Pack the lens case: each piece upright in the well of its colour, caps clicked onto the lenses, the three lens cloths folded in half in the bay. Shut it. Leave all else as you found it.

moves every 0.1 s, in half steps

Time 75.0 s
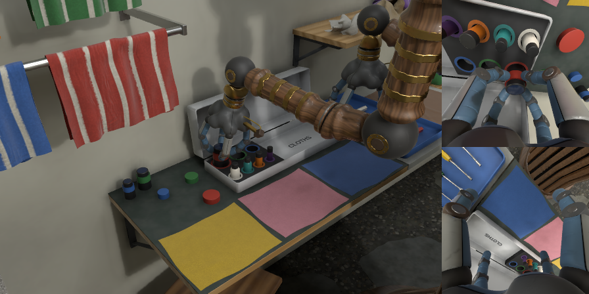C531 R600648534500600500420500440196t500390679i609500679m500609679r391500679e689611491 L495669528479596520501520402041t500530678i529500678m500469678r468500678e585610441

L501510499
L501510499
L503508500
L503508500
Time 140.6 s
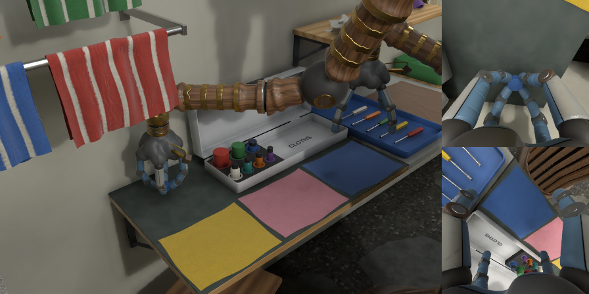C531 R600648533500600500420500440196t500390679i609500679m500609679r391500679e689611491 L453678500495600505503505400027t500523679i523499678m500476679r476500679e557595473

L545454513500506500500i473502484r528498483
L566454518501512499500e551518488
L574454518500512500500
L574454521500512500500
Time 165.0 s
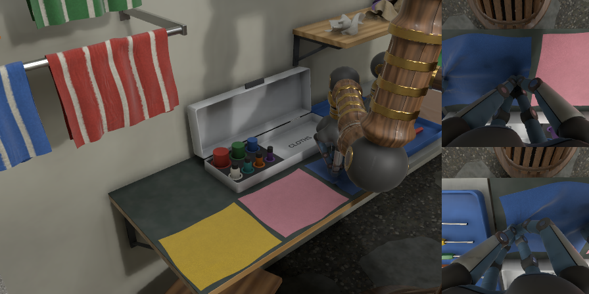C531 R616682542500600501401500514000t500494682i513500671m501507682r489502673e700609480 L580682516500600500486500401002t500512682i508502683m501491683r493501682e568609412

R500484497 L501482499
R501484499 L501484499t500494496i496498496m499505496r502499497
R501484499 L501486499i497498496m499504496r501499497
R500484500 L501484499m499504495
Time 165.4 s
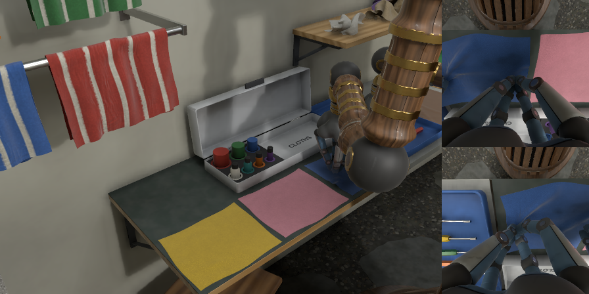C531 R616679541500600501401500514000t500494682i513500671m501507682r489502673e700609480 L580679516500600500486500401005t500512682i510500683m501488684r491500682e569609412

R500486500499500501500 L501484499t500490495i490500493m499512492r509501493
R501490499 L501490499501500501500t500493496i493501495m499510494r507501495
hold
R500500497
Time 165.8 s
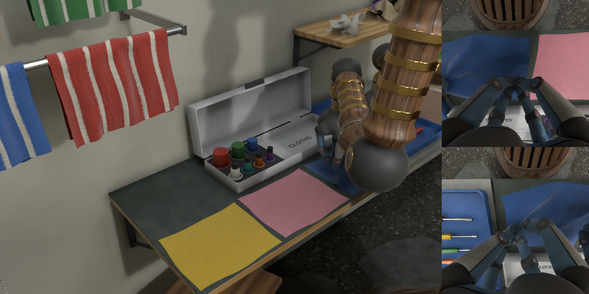C531 R616676541499600500401499514000t500494682i513500671m501507682r489502673e700609480 L580676515500600500486500401004t500511681i510500681m501487682r491499681e568609412

L500500500t500493496i492500495m499511494
hold
Lr507501496
Li497500498m500511494r504501497
Lt500501500i502500500m500504498r497501500
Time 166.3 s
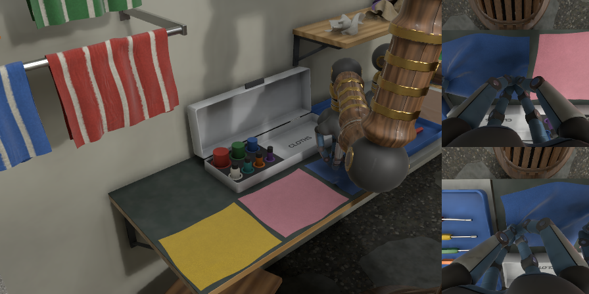C531 R615677541500600500401500514000t500494682i513500671m501507682r489502673e700609480 L580676516500600500486500401004t500511680i511499681m501487682r490499680e569609412

Lt500520506i535500509m500482504r458501511
Lt500561509i591500504m500444508r414501506
Lt500579503i618500483m500416502r388500487
Lt500569495i595500473m500422494r408500474
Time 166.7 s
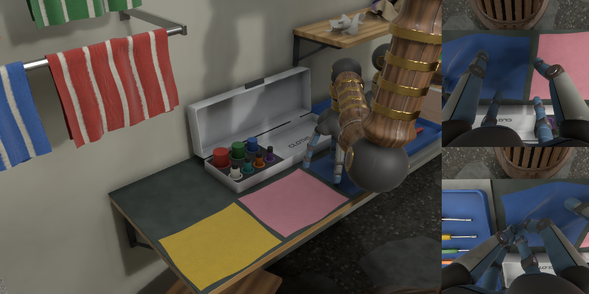C531 R615677541500600500401500514000t500494682i513500671m501507682r489502673e700609480 L580676516500600500486500401133t500579689i608499683m501426689r397499684e569609412

Lt500539492i552500473m499452490r446500474
Lt500522493i523500484m499477492r477500485
Lt500513495i509500493m499490496r488500491
Lt500507497i505500496m500496498r490501492
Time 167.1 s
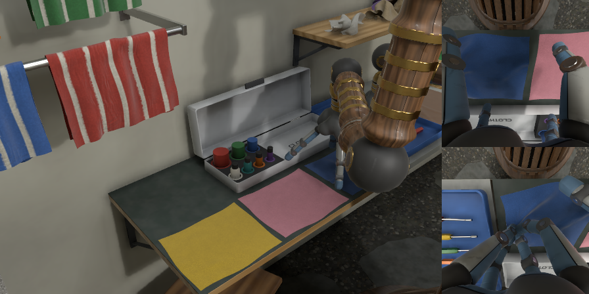C531 R615677541500600500401500514000t500494682i513500671m501507682r489502673e700609480 L580676516500600500486500401195t500610680i640500663m500391680r359500662e569609412

Lt500497499i507500494m500500499
L501500499t500486500m500507499
L501502499t500486500m500511500r499500499
Lt500490499m500510499
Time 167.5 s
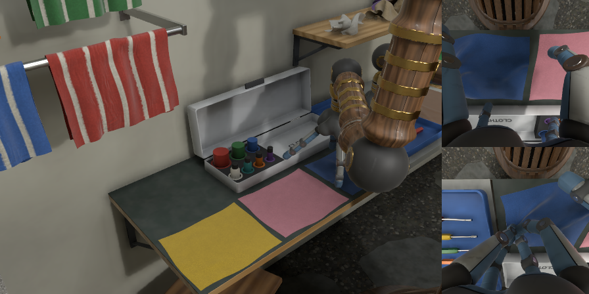C531 R615677541500600500401500514000t500494682i513500671m501507682r489502673e700609480 L580677516500600500486500401177t500597679i646500658m500400679r354500658e569609412

Lt500494499m500511499
L501502499t500496500m500511500
Lt500495500m500512500
Lt500494500m500512500
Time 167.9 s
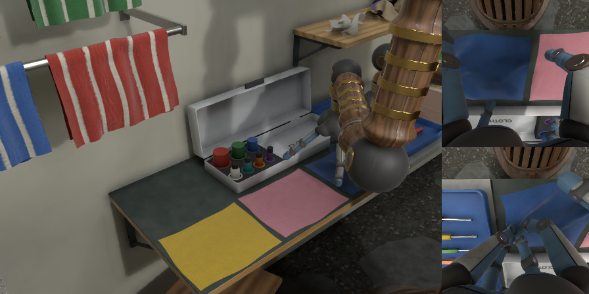C531 R615677541500600500401500514000t500494682i513500671m501507682r489502673e700609480 L580677516500600500486500401157t500591679i646500658m500414679r354500658e569609412

L501500499t500493500m500512500
L501502499t500492500m500512500
L501502499t500492500m500512500
L501502499t500492500m500512500
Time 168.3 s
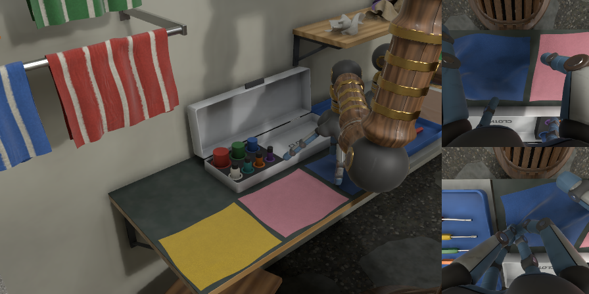C531 R615677541500600500401500514000t500494682i513500671m501507682r489502673e700609480 L580678516500600500486500401133t500581679i646500658m500428679r354500658e569609412

Lt500492500m500512500
L501500499t500492500m500512500
L501500499t500492500m500512500
L501502499t500491500m500512500
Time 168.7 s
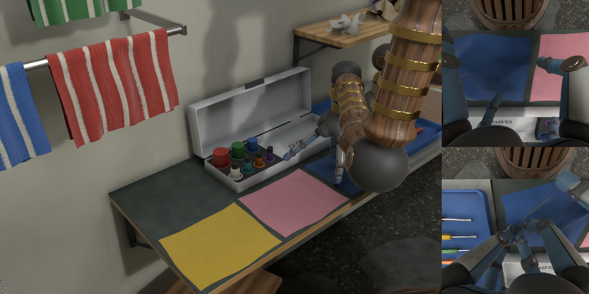C531 R615677541500600500401500514000t500494682i513500671m501507682r489502673e700609480 L580678516500600500486500401109t500571679i646500658m500442679r354500658e569609412

Lt500488500m500512500
L500502500t500488500m500512500
Lt500488500m500512500
L501500499t500488500m500511500
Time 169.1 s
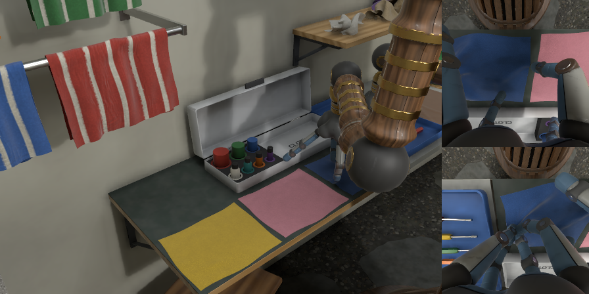C531 R615677541500600500401500514000t500494682i513500671m501507682r489502673e700609480 L580679516500600500486500401084t500558679i646500658m500455679r354500658e569609412

L501500499t500488500m500505500
L501502499t500488500m500504500
Lt500488500
L501502499t500497499i499500500m500508498r501500501
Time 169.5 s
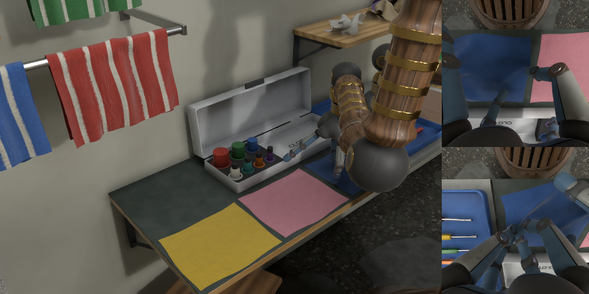C531 R615677541500600500401500514000t500494682i513500671m501507682r489502673e700609480 L580679516500600500486500401060t500541679i646500658m500461679r354500658e569609412

Lt500499500i500501500m500501500r500500499
L501502499t500499500m500502500
Lt500491498i497500502m500509497r502500502
Lt500497500i500499500m500498500r499500499
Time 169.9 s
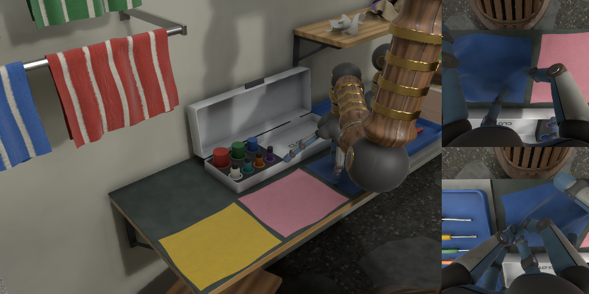C531 R615677541500600500401500514000t500494682i513500671m501507682r489502673e700609480 L580680516500600500486500401049t500537678i644500659m500468677r355500658e569609412

L501502499i501500499
Lt500502501
Lm500497501r495500496
L500500500r495500496
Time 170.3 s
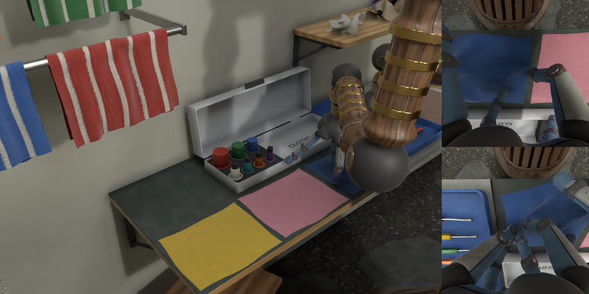C531 R615677541500600500401500514000t500494682i513500671m501507682r489502673e700609480 L580680516500600500486500401056t500538679i646500658m500463678r359500662e569609412

L500502500
L501502499
hold
L500502497
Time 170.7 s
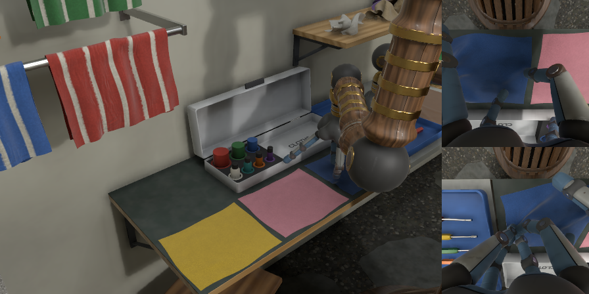C531 R615677541500600500401500514000t500494682i513500671m501507682r489502673e700609480 L580681516500600500486500401056t500538679i646500657m500462679r354500658e569609412

hold
L501502499
hold
L501500499
L501500499
hold
